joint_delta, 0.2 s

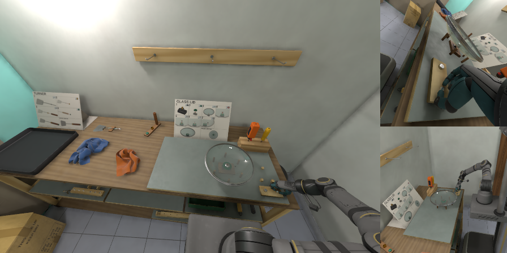R joints 94 65 51 91 -13 58 -109, 348 -268 28, 2 3 -100, 50 87 3, 6, tips 14 26 90, 15 53 91, 5 36 62. Torso joints 527. Base. Camera 22 166 746, 74 8 -67, 11 -99 0

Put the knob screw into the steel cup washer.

R509478512508509513506500t500501500i500500500m500500500
